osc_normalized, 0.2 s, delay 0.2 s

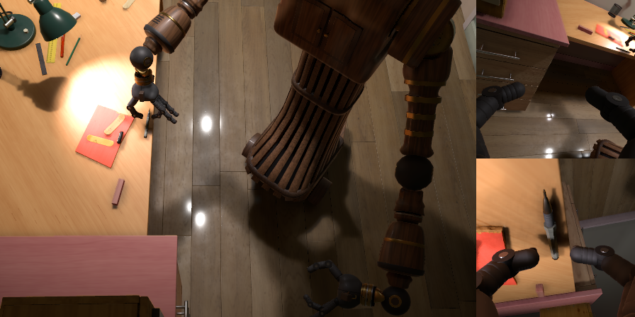R 467 -417 29, 36 31 -88, -54 84 7, 28, tips 0 -25 129, 23 99 132, 0 21 131, -23 99 132. L 654 352 200, 35 -88 -33, -83 -45 32, 59, tips 0 39 137, 23 -102 129, 0 -38 139, -23 -102 129. Camera 1035 272 1579, -37 -20 -91, -59 80 7

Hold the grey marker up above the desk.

[-0.003, -0.001, -0.042, 0.000, 0.000, -0.001, 0.79, 0.000, 0.013, -0.009, 0.000, 0.000, 0.000, 0.000, -0.026, -0.017, 0.000, 0.000, 0.000, -0.001, -0.002, 0.000, 0.000, 0.000, -0.001, 0.05, 0.000, 0.000, 0.000, 0.000, 0.000, 0.000, 0.000, 0.000, 0.000, 0.000, 0.000, 0.000]
